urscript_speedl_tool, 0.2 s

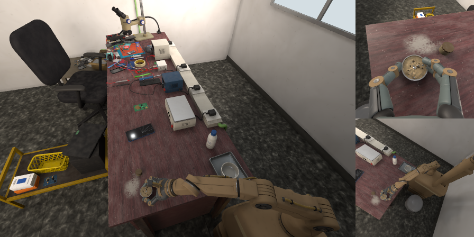R -121 696 235, -78 62 13, 4 -15 99, 41, tips 0 -30 122, 10 20 122, -10 29 123. Camera 715, 1 74 67, 100 -1 0

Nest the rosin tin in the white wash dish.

speedl(in_tool([0.042, 0.022, -0.081, 0.03, 0.00, -0.03]), a=5)
rq_move(196)
set_thumb([0.000, 0.000, 0.000])
set_index([0.000, 0.000, 0.000])
set_middle([0.000, -0.005, -0.005])
